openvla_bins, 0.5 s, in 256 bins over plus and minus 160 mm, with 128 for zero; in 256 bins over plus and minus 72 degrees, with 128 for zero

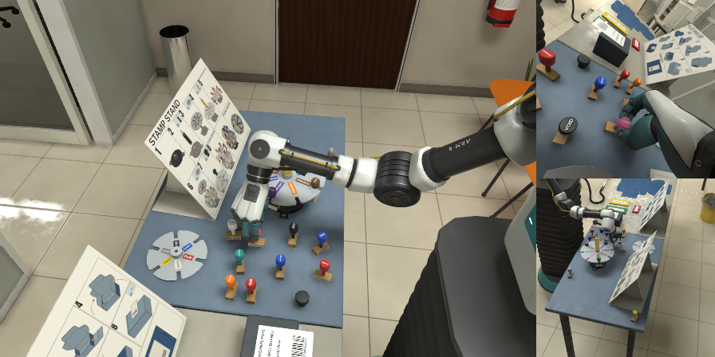R -30 132 1029, 1 70 71, -37 66 -65, 15, tips 16 34 123, 24 64 125, 6 65 124, -10 40 61, -21 40 55. Base. Camera 888, -1 -71 -71

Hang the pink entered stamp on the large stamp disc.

144 49 94 128 132 132 0 129 131 126 128 127 128 127 127 128 128 128 126 127 129 125 128 128 128
